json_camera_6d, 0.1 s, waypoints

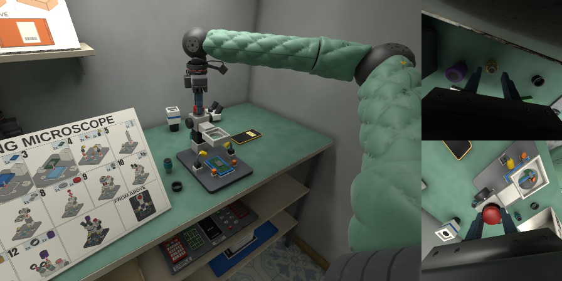R -43 -117 725, 0 85 52, 18 51 -84, 37. L -674 51 687, -1 85 52, 77 -33 55, 43. Base. Camera 1295, 0 -85 -52
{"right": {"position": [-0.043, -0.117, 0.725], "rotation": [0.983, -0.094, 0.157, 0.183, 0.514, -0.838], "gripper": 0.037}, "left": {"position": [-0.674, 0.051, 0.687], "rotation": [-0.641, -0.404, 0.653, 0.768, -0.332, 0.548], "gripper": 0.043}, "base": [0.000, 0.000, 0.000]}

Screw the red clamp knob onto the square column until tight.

{"right": {"position": [-0.043, -0.118, 0.725], "rotation": [0.984, -0.089, 0.152, 0.176, 0.513, -0.840], "gripper": 0.026}, "left": {"position": [-0.674, 0.051, 0.688], "rotation": [-0.641, -0.405, 0.652, 0.768, -0.332, 0.548], "gripper": 0.043}, "base": [0.000, 0.000, 0.000]}
